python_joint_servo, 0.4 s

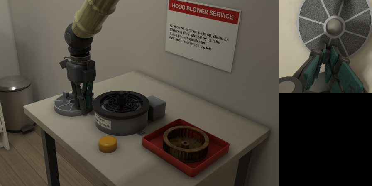R joints 96 17 43 97 91 45 1, 690 -33 41, 0 0 -100, 97 -26 0, 11. Torso joints 798. Camera 3 -684 532, 76 47 -44, 54 -84 2
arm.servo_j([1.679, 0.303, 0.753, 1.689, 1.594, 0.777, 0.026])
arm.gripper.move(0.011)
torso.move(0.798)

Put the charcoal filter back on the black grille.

arm.servo_j([1.711, 0.317, 0.762, 1.719, 1.611, 0.793, 0.022])
arm.gripper.move(0.000)
